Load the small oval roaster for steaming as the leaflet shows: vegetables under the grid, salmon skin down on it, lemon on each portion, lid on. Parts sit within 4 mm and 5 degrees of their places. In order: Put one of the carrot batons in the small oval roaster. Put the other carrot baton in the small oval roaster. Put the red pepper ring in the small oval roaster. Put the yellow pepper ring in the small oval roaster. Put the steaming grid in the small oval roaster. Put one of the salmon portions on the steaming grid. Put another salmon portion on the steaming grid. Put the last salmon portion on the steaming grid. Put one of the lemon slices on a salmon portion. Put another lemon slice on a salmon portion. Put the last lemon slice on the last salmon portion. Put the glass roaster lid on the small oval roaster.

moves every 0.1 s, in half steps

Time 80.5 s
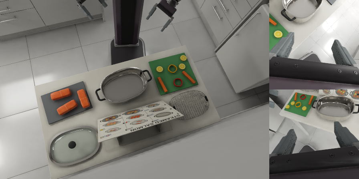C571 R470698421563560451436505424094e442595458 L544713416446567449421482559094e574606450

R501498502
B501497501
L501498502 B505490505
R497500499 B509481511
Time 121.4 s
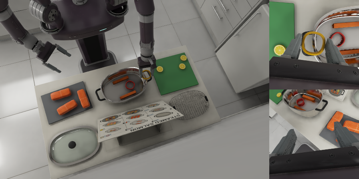C571 R424729362574560470459505409094e387627391 L534755356508591459401502485058e518639405

L394504459499538503500
L396504458499538503500
L396504458499538503500
L399504459499538503500
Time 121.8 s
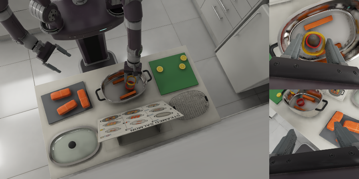C571 R424729362574560470459505409094e387627391 L511756346495591459401501513058e508640398

L405504463499534503500
L417504468499530503500
L439502477498522501500
L462500486498514501500
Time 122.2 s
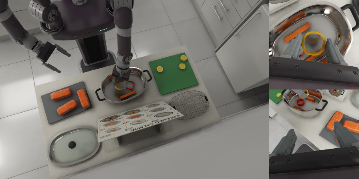C571 R424729362574560470459505409094e387627391 L495757340488591461405501532058e500642392

L480498492
hold
hold
hold
L499514503
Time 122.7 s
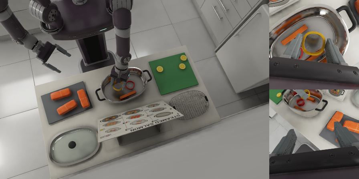C571 R424729362574560470460505409094e387627391 L493757339486591461406500534058e499642391

L497534504
L497554504498500501500
L500568504
L500566504
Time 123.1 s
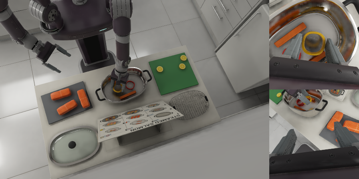C571 R424729362574560470459505409094e387627391 L493769339486591460406500534058e499652388

L501552502
L501536502
L501522502
L499510503
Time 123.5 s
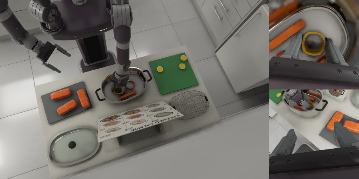C571 R424729362574560470459505409094e387627391 L493778339486591460406500534058e499661386

L499502503500500500510
L501500502
hold
hold
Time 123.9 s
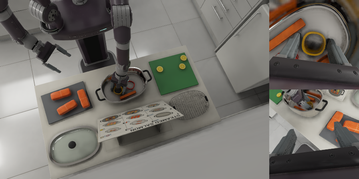C571 R424729362574560470460505409094e387627391 L493779339486591461406500534068e499661386

hold
hold
L499480503
L503456501
L513432500498494501500
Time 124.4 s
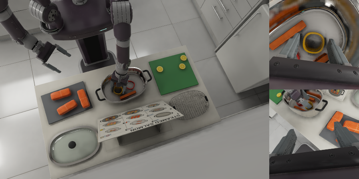C571 R424729362574560470460505409094e387627391 L494772339486591460406500533068e499657387

L529416499498488501500
L556422496498486501500
L583438492498486501500
L601462492498484501500
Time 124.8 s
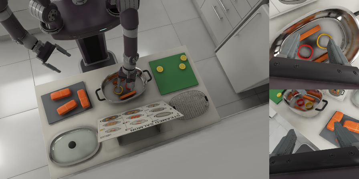C571 R424729362574560470460505409094e387627391 L508757338490590457403500523068e505644392

L609480490498484501460
L611492489497484499460
L611496489497482499460
L612498491497482499485
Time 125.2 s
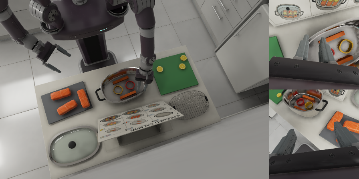C571 R424729362574560470459505409094e387627391 L532755335495589455401499510020e519643392

L612498491496484500500
L613498488496484500500
L613498488496482497500
L612498486496482497500
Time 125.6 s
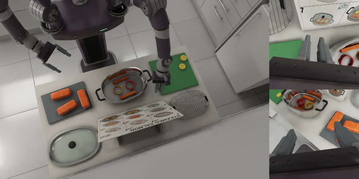C571 R425729362574560470459505409094e387627391 L556755332500588452400499498020e531648393

L611498485497482499500
L610498478496482497500
L604500470496484497500
L563512452496486497500
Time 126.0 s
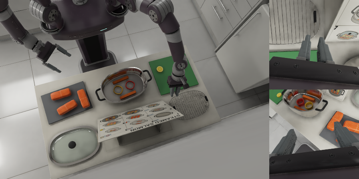C571 R425729362574560470459505409094e387627391 L579756326506587451401499486020e541658394

L522524437496486497500
L500524446496490497500
L496520466496494497500
L497510486497496499500
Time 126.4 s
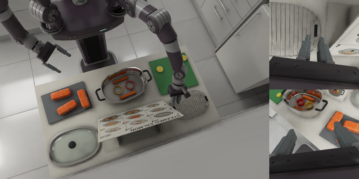C571 R425729362574560470460505409094e387627391 L579761316510586450402500480020e540669388

L498502496
hold
hold
hold
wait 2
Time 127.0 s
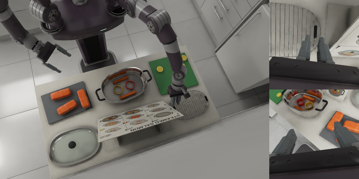C571 R425729362574560470460505409094e387627391 L579761315510586450402500480020e540669388

hold
hold
L500498491500496500496
L501502479500490500500
L504510469499486498500
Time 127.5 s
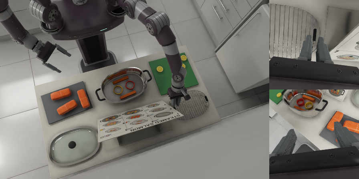C571 R425729362574560470459505409094e387627391 L580762312512586451403499475016e540671387

L507520465499484498500
L503528479500488500500
L499530494
L499524503499500498500
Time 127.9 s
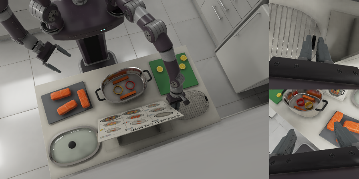C571 R425729362574560470460505409094e387627391 L580768308515586452405500469016e538680384

L499514503
L499506503
L500502500
hold
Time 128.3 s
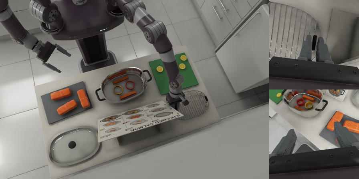C571 R425729362574560470459505409094e387627391 L580770308516586452405500469016e538682383

L499498503
L499498503500500500484
hold
hold
hold
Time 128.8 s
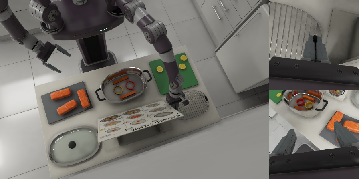C571 R425729362574560470460505409094e387627391 L580770308516586452405500469007e538682383

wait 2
L499480503
L497458504
L499430507
L497412517499498498500
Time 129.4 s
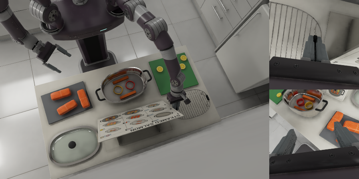C571 R425729362574560470460505409094e387627391 L580762308516586452405499469007e538675384

L493410539
L489424562502498499500
L480450581503498501500
L469476590503498501500
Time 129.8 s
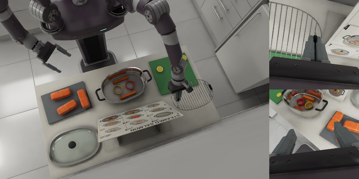C571 R425729362574560470460505409094e387627391 L578747321517586452406500466007e536654392

L443490573
L415498554502498499500
L402500536502498499500
L396502525503498501500e445474505
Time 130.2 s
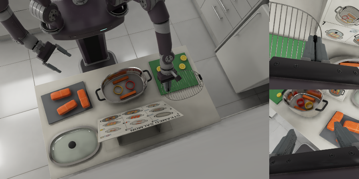C571 R425729362574560470460505409094e387627391 L565746332518586452407500465007e527643397

L393502518503498501500
L394504513
L394502508502500499500
L395500506502498499500
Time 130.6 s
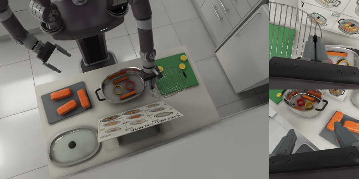C571 R425729362574560470460505409094e387627391 L539746335519586453407500462007e512642401

L395502501
L395502497500498500500
L395500497
L397500496500500500500
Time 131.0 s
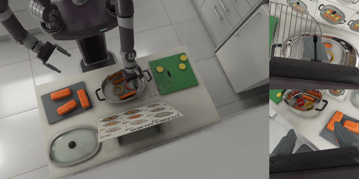C571 R424729362574560470460505409094e387627391 L516746334521586454408500460007e498643405

L396500494500500500500
L398500493500498500500
L407498493
L420500493500500500500
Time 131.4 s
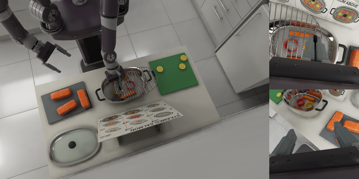C571 R424729362574560470459505409094e388627391 L494747333521586454409500459007e487644404

L442500496
L463498498
L483498502
hold
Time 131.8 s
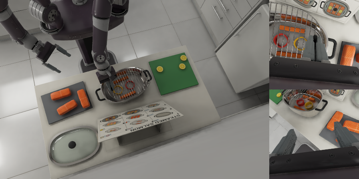C571 R424729362574560470460505409094e387627391 L485747332521586454409500458007e483645403

L501498502
hold
hold
hold
L502498504501500497500
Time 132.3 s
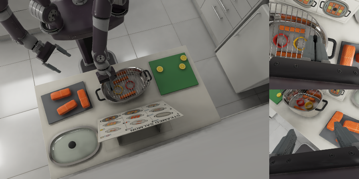C571 R424729362574560470460505409094e387627391 L485747332521586454409500459007e483645403

hold
hold
L492504506
L481514507
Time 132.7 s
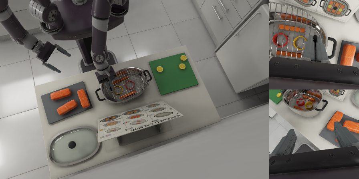C571 R424729362574560470460505409094e387627391 L483748333521587455409501459007e482646403

L477534507
L475554508501500497500
L481562507
L492560506501500497500
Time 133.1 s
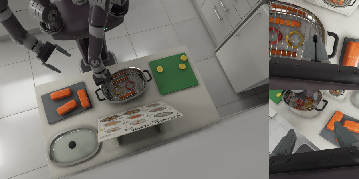C571 R424729362574560470459505409094e387627391 L479760333523587455409502458007e478654400

L498550505
L502538504
L502524504
L502514504
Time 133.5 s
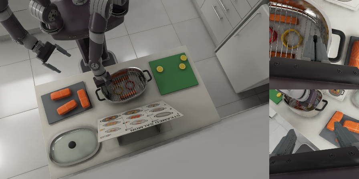C571 R424729362574560470459505409094e387627391 L478768333523587455409502458007e477662398

L502508504
L501504502500498500510
L501500502500498500507
L502498504500500500500
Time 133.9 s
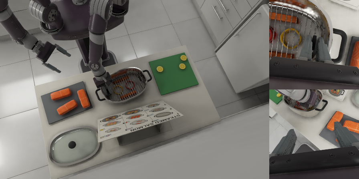C571 R424729362574560470460505409094e387627391 L478769334523587456410502458014e477663398

hold
L501498502
hold
hold
R485498501500508500500 L501482502
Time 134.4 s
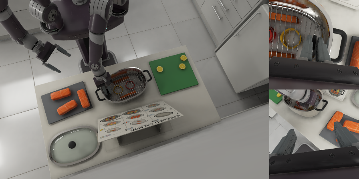C571 R424729362574560470460505409094e387627391 L478769334523587456409502458014e477663398

R463498498500518500500 L501462502
R447498497500528500500 L497438504501500502500
R436500498500534500500 L487422500
R431500501500536500500 L462426495503500501500
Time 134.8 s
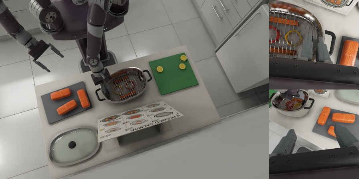C571 R411729361566559454440505420094e382627395 L476755333522587456409501458014e477653400

R431500501501536502500 L434444489505500502540
R431500501501536502500 L414474485505500502540
R430500504501538502500 L406506482504500503540
R431500506501538502500 L411534482503502505517
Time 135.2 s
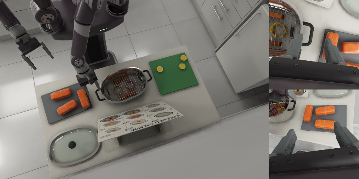C571 R396729362550560438420505440094e377627403 L457752330520589459409501458067e468650398

R433498509500536500500 L419550487503502505500
R434498511500536500500 L437558491
R434500511501534502500 L454558494502502504500
R449500510501528502500 L471544496
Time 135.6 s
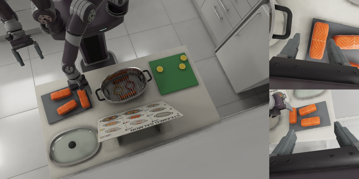C571 R382729363535560428408505460094e374627409 L444763328519590461409501459067e459662393

R466498508500520500500 L485528496
R482498505 L495514498
R495498503501502502500 L499504503
hold
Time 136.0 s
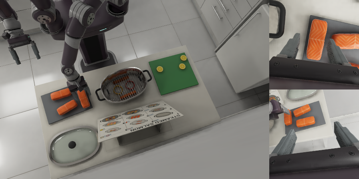C571 R377729364528560425405505469094e374627411 L442767327518590460409500459067e457666392

hold
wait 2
L502498499
R504498503
hold
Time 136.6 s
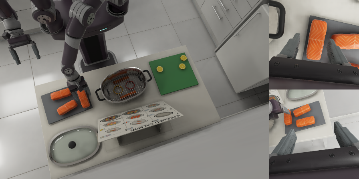C571 R378729364528560425405505469094e374627411 L442767327518590460409500459067e458666391

hold
hold
L496506496
L488514490
L492526493
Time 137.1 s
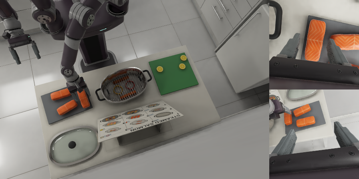C571 R378729364528560425405505469094e374627411 L441768326518590460409500459067e457668391

L496530497500502500500
L501526502
L501516502
L502508504
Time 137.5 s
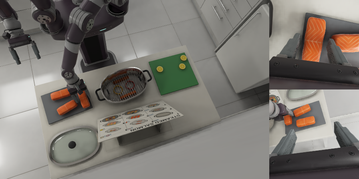C571 R378729364528560425405505469094e374627411 L440774325518590461408500460067e456673389

L501502502
hold
hold
L503498501500500500475
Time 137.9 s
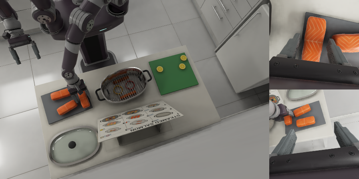C571 R378729364528560425405505469094e374627411 L440775325518590460408500460067e456673389

hold
hold
L501500502
hold
L501500502501500502497
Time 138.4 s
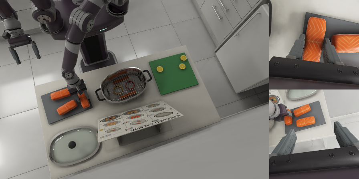C571 R378729364528560425405505469094e374627411 L440775325518590460408500460045e456673389

L501500502500500500497
L501500502500500500500
hold
L501496502
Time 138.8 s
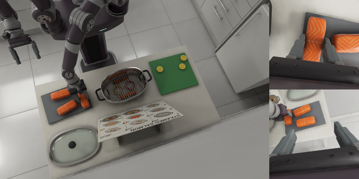C571 R378729364528560425405505469094e374627411 L440775325517590461408500460045e456673389

L501484502
L503464501
L506438504
L514418506
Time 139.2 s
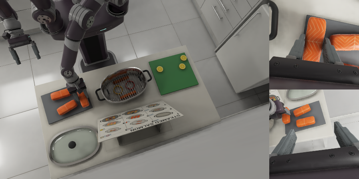C571 R378729364528560425405505469094e374627411 L441767326517590461408500460045e457667391

L538418514500498500500
L564432521
L582454526
L594474531
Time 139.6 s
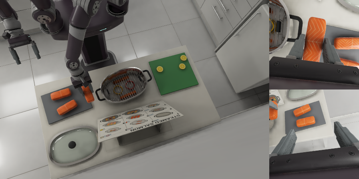C571 R378729364528560425405505469094e374627411 L453753329517590460409499460045e466652396

L597488532502498499500
L598498534
R501498502 L598504534
L598504534500498500500
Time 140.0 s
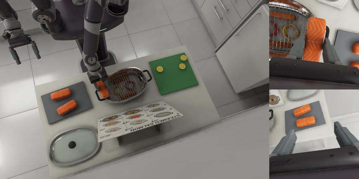C571 R378729364528560425405505469094e374627411 L472752335517590461409500459045e477646400

L598504534
L595504533
L585502531502498499500
L572502527
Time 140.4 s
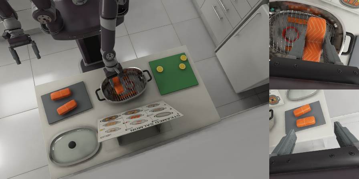C571 R378729364528560425405505469094e374627411 L495754342517590461409499458045e488645404

L554502518499498498500
L535502512499498498500
L517500507
hold
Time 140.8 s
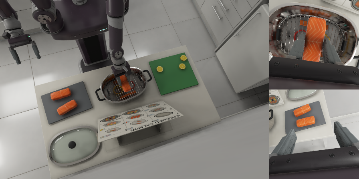C571 R378729364528560425405505469094e374627411 L503754345518590461410500457045e493645406

hold
hold
L500510500
L499524498
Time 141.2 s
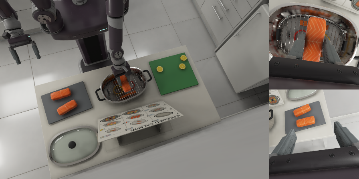C571 R378729364528560425405505469094e374627411 L503755345519590461410500457045e493646406

L502540499
L502550499
L501546502
L499538503
